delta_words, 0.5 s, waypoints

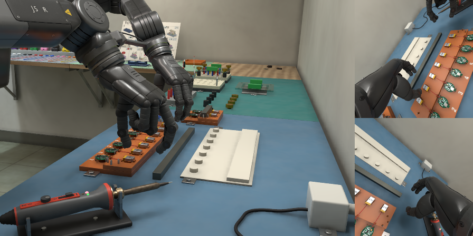R -53 209 645, 0 100 0, 97 0 -23, 48, tips 15 18 125, 23 82 125, 6 80 126, -10 40 66, -21 39 59. L -12 219 912, 0 100 0, -70 0 72, 48, tips 15 -17 125, 24 -81 125, 6 -80 126, -10 -40 66, -22 -39 60. Base. Camera 1066, 1 25 97, 100 -3 0

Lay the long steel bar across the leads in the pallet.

R right 37 down 40 away 64 tipaway 0 close 21t500510499i500488500m500488499r500500500l500500500 L right 46 down 31 away 9 ccw 32 tipright 1 close 22t500490499i500512500m500513499r500500500l500500500 B500500500
